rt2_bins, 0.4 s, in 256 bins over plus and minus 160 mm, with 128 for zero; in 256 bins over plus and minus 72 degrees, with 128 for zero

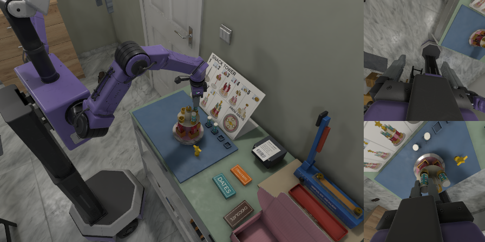R 547 -309 223, 0 0 -100, -61 -79 0, 21. L 443 226 543, 0 0 -100, 0 -100 0, 94. Base. Camera -56 -882 1056, 43 48 -76, 74 -67 0

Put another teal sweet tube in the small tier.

0 128 128 127 128 128 128 253 128 128 128 128 128 128 0 128 128 128
